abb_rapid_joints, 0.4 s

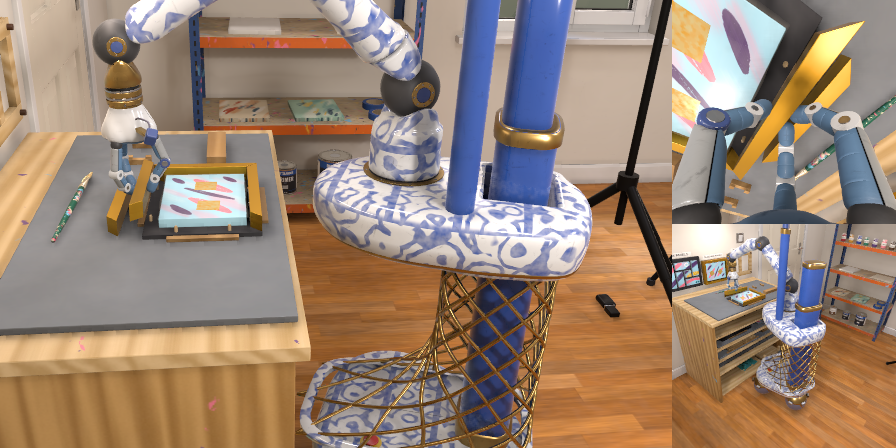R joints -35 37 -6 85 5 60 7, 501 263 872, -5 -2 -100, 94 34 -5, 18, tips 0 -22 146, 11 9 143, -11 9 143. Torso joints 460. Base. Camera -79 1377 1391, 17 -88 -43, -98 -21 3
MoveAbsJ [-34.8,37.4,-6.2,85.2,4.7,60.5,7.5], vmax, fine, tool0;
g_MoveTo 17.8;
Set_thumb [0.0,-22.1,146.2];
Set_index [11.0,9.4,143.1];
Set_middle [-10.6,9.4,143.1];
Set_torso [459.8];
Set_base [0.0,0.0,0.0];

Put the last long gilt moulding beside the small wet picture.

MoveAbsJ [-38.0,36.4,-7.8,88.7,1.5,59.0,10.9], vmax, fine, tool0;
g_MoveTo 2.9;
Set_thumb [0.0,-13.1,142.6];
Set_index [8.6,4.7,141.4];
Set_middle [-8.1,4.8,141.1];
Set_base [0.1,0.0,0.0];
